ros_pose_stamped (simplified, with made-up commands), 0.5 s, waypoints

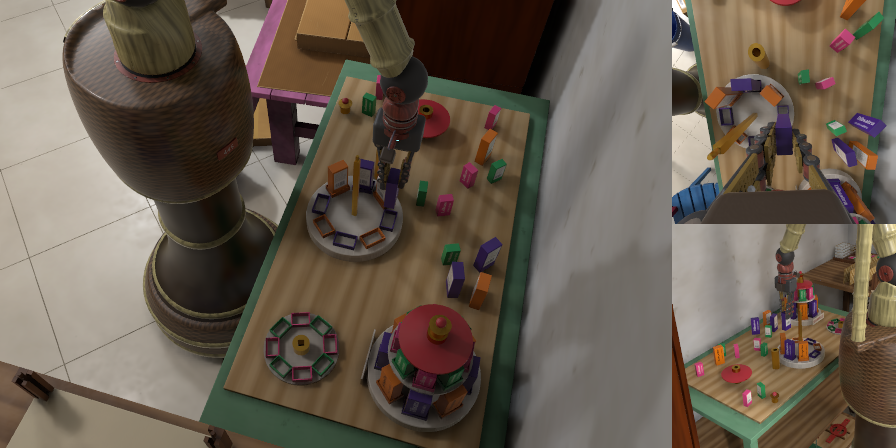R 549 157 972, 1 1 -100, 91 41 2, 23. Base. Camera 956 -513 1986, -35 42 -84, 76 65 0
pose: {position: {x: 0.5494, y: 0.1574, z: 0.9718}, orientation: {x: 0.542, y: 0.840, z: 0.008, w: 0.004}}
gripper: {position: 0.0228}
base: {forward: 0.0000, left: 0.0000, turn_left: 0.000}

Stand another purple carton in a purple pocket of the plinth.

pose: {position: {x: 0.5489, y: 0.1577, z: 0.9026}, orientation: {x: 0.546, y: 0.838, z: 0.011, w: 0.004}}
gripper: {position: 0.0209}
base: {forward: 0.0000, left: -0.0001, turn_left: 0.000}
